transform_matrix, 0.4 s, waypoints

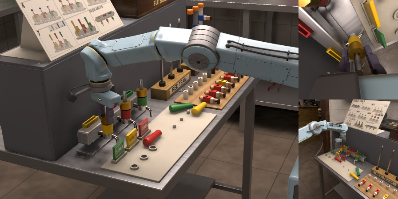R 770 104 108, 0 -1 -100, -91 41 0, 36. Base. Camera 8 1260 741, 42 -82 -39, -89 -44 -4
matrix: -0.412 -0.911 -0.004 0.770 -0.911 0.412 -0.006 0.104 0.007 0.001 -1.000 0.108; gripper: 0.036
base: 0.000 0.000 0.000

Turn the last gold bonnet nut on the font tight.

matrix: -0.222 -0.975 -0.003 0.772 -0.975 0.222 -0.007 0.107 0.007 0.001 -1.000 0.109; gripper: 0.046
